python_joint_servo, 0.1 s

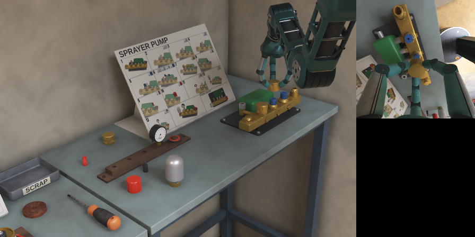R joints 34 19 95 -8 -75 -169, 461 -274 139, 0 0 -100, -70 72 0, 32, tips 0 -22 152, 22 13 152, -22 13 152. Torso joints 811. Base. Camera -405 896 707, 68 -59 -44, -67 -74 -3
arm.servo_j([0.591, 0.340, 1.651, -0.138, -1.306, -2.947])
arm.gripper.move(0.032)
arm.move_thumb(0.000, -0.022, 0.152)
arm.move_index(0.022, 0.013, 0.152)
arm.move_middle(-0.022, 0.013, 0.152)
torso.move(0.811)
base.move(0.000, 0.000, 0.000)

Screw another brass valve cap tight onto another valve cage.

arm.servo_j([0.590, 0.332, 1.631, -0.140, -1.279, -2.942])
arm.gripper.move(0.017)
arm.move_thumb(0.000, -0.007, 0.145)
arm.move_index(0.003, 0.007, 0.144)
arm.move_middle(-0.003, 0.008, 0.144)
